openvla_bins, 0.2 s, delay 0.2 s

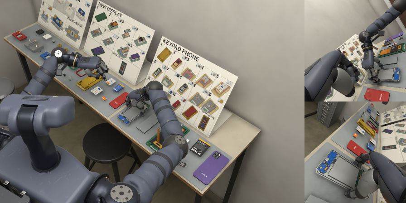R -78 37 1576, -1 69 73, -72 -51 47, 70, tips 15 3 124, 24 88 125, 7 89 125, -10 41 57, -22 41 52. L -214 -103 1499, 57 62 54, -81 32 49, 0, tips 21 -44 81, 18 -48 125, 6 -44 74, -10 -40 66, -22 -39 60. Base. Camera 1177, 0 -69 -72

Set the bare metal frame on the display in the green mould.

128 120 119 128 128 128 147 128 128 128 128 128 128 128 128 128 128 128 128 128 128 128 128 128 128 128 128 128 0 128 128 128 128 128 128 128 128 128 128 128 128 128 128 128 128 128 128
